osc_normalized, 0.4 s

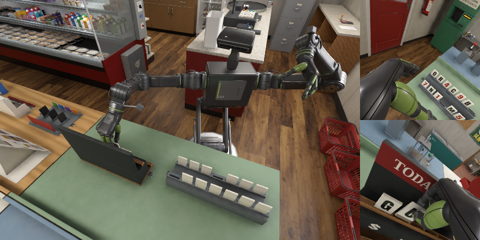R 520 -586 197, 14 -7 -99, 89 -43 15, 0, tips 16 37 124, 17 54 125, 7 45 63, -10 43 56, -22 42 51. L 376 144 399, 41 -73 -55, -83 -55 10, 96, tips 15 12 123, 21 -106 124, 4 -106 125, -13 -107 122, -28 -104 102. Base. Camera 959 -305 787, -70 0 -71, -1 100 0

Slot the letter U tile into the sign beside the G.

[0.009, 0.003, -0.044, -0.053, -0.016, 0.015, 1.00, 0.000, 0.000, 0.000, 0.000, 0.000, 0.000, 0.000, 0.000, 0.000, 0.000, 0.000, 0.000, 0.000, 0.000, 0.000, 0.002, -0.001, 0.000, 0.000, 0.000, 0.000, -1.00, 0.000, 0.000, 0.000, 0.000, 0.000, 0.000, 0.000, 0.000, 0.000, 0.000, 0.000, 0.000, 0.000, 0.000, 0.000, 0.000, 0.000, 0.000]
